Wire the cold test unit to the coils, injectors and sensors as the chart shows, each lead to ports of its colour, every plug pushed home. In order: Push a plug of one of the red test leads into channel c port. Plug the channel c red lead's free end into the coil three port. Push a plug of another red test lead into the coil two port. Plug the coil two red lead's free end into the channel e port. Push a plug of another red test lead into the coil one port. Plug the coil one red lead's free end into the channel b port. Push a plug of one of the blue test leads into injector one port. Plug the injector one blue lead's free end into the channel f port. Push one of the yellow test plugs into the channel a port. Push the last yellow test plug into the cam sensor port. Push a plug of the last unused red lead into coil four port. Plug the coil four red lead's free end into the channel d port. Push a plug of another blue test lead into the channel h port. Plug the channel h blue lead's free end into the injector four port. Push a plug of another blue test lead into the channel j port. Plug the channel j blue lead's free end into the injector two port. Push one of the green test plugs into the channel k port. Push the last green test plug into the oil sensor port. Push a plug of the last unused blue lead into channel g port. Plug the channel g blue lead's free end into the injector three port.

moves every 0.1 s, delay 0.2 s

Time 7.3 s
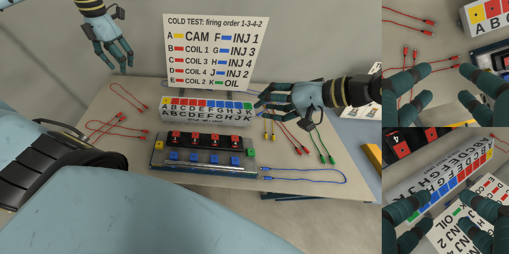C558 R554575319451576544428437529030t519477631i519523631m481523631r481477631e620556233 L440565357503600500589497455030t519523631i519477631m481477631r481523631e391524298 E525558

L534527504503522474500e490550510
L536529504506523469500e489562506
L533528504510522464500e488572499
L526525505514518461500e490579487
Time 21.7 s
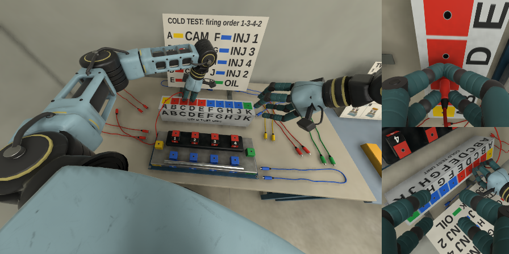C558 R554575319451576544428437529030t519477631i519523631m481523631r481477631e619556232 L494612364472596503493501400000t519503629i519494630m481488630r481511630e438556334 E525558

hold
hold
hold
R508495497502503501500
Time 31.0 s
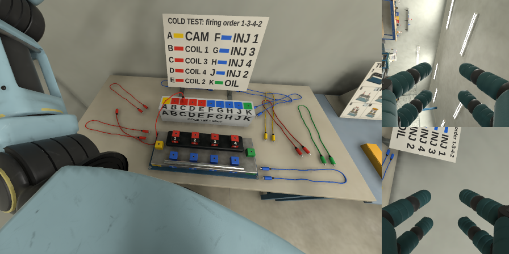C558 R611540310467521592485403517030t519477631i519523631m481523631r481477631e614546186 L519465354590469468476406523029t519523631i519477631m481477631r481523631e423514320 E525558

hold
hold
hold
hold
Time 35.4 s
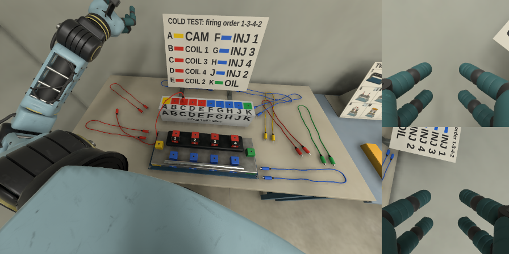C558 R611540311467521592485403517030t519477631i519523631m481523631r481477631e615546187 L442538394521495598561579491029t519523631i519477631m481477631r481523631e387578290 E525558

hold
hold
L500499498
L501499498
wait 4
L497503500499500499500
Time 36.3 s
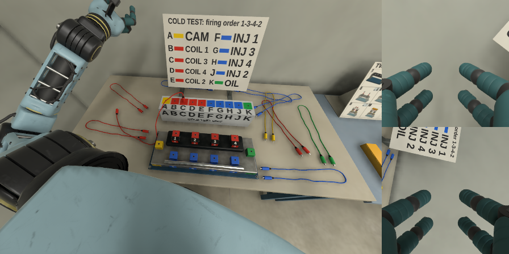C558 R611540311467521592485403517030t519477631i519523631m481523631r481477631e615546187 L443537394521495598561579491029t519523631i519477631m481477631r481523631e387578290 E525558

L489514501497498494500
L476534502493496486500e504520483
L461559501489492477500e508532469
L446583496485487469500e512540454
L434603486482482463500e519544441
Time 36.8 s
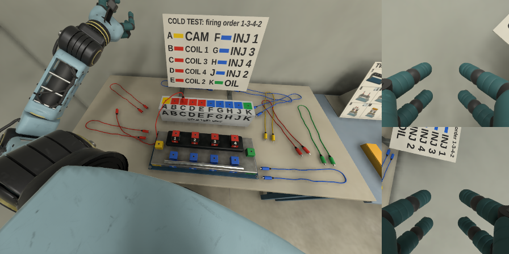C558 R611540311467521592485403517030t519477631i519523631m481523631r481477631e615546187 L436547395517499599571569488029t519523631i519477631m481477631r481523631e388583285 E525558

L427616472481478461500e525541431
L426620457482475461500e530534425
L431614446483473465500e533525426
L440599441486474471500e533515434
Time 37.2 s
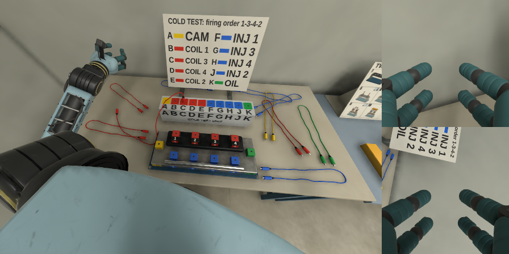C558 R611540311467521592485403517030t519477631i519523631m481523631r481477631e615546187 L410589386496519598597525499029t519523631i519477631m481477631r481523631e396597263 E525558

L452577445489477478500e529507447
L468552458492484485500
L482528475495491492500
hold
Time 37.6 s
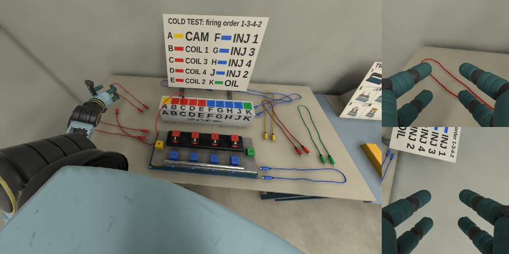C558 R611540311467521592485403517030t519477631i519523631m481523631r481477631e615546187 L395614370480534592598501521029t519523631i519477631m481477631r481523631e405601244 E525558

L497504497499498499500
hold
L500500500
hold
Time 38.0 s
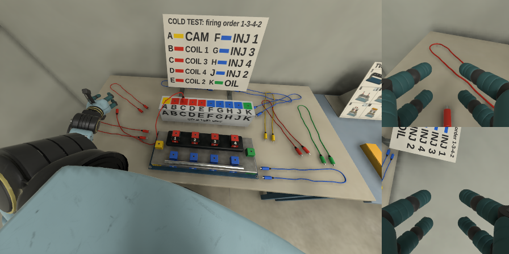C558 R611540311467521592485403517030t519477631i519523631m481523631r481477631e615546187 L393616368478536591597500523029t519523631i519477631m481477631r481523631e407601242 E525558

L500504500
L500515500
L500527500
L500534500
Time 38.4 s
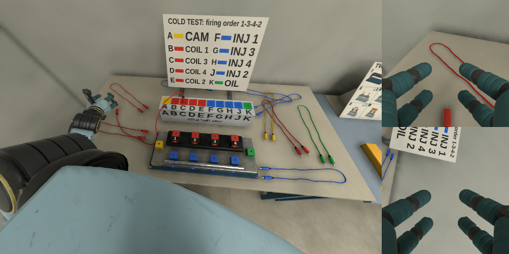C558 R611540311467521592485403517030t519477631i519523631m481523631r481477631e615546187 L394618368478536591597500524029t519523631i519477631m481477631r481523631e408602242 E525558

L501532500
L500521500
hold
hold
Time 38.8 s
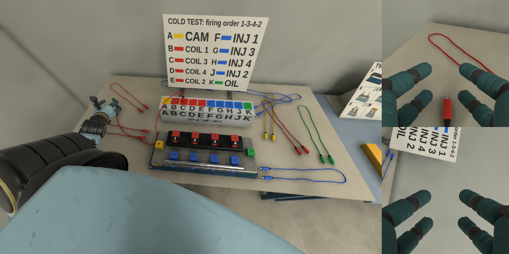C558 R611540311467521592485403517030t519477631i519523631m481523631r481477631e615546187 L394628368478536591597500524029t519523631i519477631m481477631r481523631e412605242 E525558

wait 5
L499500500
hold
hold
L501508498499500500500t500497500i500503500m500504500r500496500
L503517496499501500500t500496500i500504500m500505500r500495500
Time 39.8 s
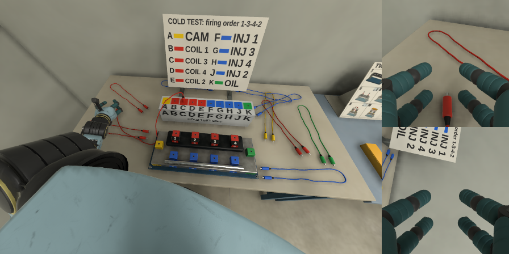C558 R611540311467521592485403517030t519477631i519523631m481523631r481477631e615546187 L394629369478536591597500524029t519523631i519477631m481477631r481523631e412605242 E525558

L503522495t500496500i500504500r500495500e505502497
L502522495t500493498i500511497m500511496r500489496e505503498
L501517497t500499500i500502500m500501500r500499500e504503499
L500512498t500492498i500512496m500513496r500487496e503502501
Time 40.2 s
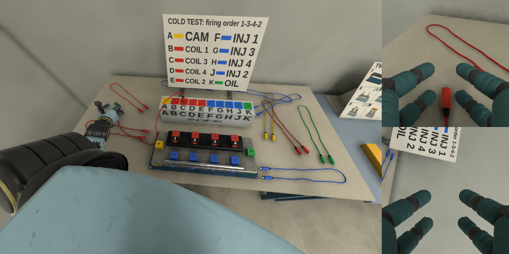C558 R611540311467521592485403517030t519477631i519523631m481523631r481477631e615546187 L395635367479536591597500523019t519518630i519482630m481483631r481517631e414606242 E525558

Lt500502501i500497501m500496501r500503501
Lm500496501r500504501
Lm500494502r500506502
Lm500496502r500505502
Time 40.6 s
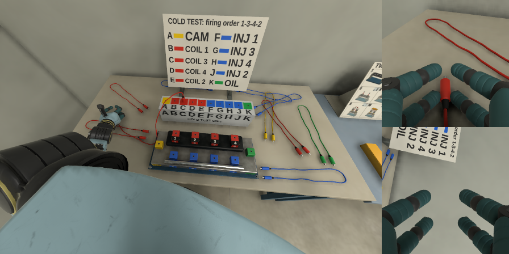C558 R611540311467521592485403517030t519477631i519523631m481523631r481477631e615546187 L395637367479536591597500523016t519517631i519484630m481484630r481515630e415607242 E525558

Li500498501m500496502
Lr500504501
hold
hold
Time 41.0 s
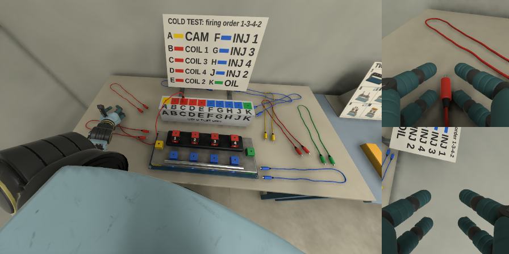C558 R611540311467521592485403517030t519477631i519523631m481523631r481477631e615546187 L395637367479536591597500523019t519518631i519482631m481482632r481518631e414607242 E525558

Li500501500m500501500r500501500
Lt500496500i500505500m500506500r500495500
hold
Lt500496500i500505500m500507499r500494500
Lt500496500i500505500m500507499r500494499
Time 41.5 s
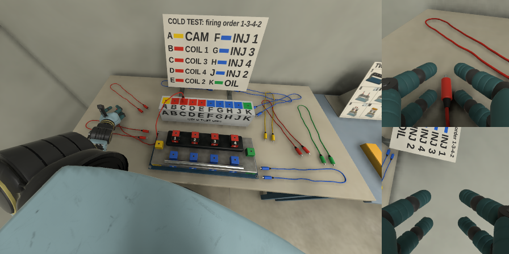C558 R611540311467521592485403517030t519477631i519523631m481523631r481477631e615546187 L395637367479536591597500523014t519515631i519485631m481484632r481517632e415607242 E525558

Lt500496500i500505500m500507499r500494499
Lt500496500i500505500m500502499r500499499
Lt500496500i500505500m500501499
Lt500496500i500505500
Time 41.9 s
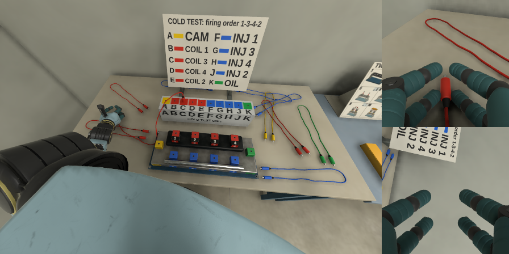C558 R611540311467521592485403517030t519477631i519523631m481523631r481477631e615546187 L395637367479536591597500523004t519510631i519490631m481487632r481514632e414607242 E525558

Lt500496500i500504500r500499500
Lt500499500i500502499m500503499r500498499
L499499500t500497498i500507496m500508497r500492497
L499495500t500493496i500513493m500515494r500486495
L500488500t500490494i500517491m500519491r500482492
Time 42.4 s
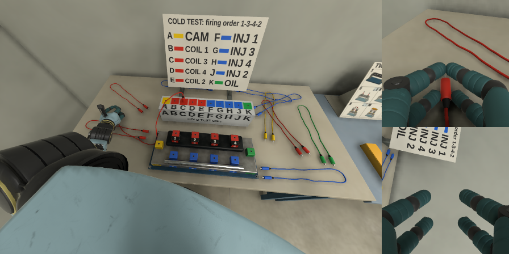C558 R611540311467521592485403517030t519477631i519523631m481523631r481477631e615546187 L395637367479536591597500523000t519507631i519494631m481487631r481515631e414607242 E525558

L500479500
L500479500
Lt500491496i500515492
hold
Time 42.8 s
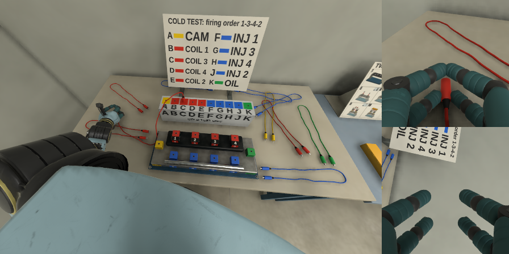C558 R611540311467521592485403517030t519477631i519523631m481523631r481477631e615546187 L395633367479537591597500523000t519506630i519495630m481489631r481513631e413605241 E525558

L499499499
hold
hold
L505493499498500501500
L511486500495500502500
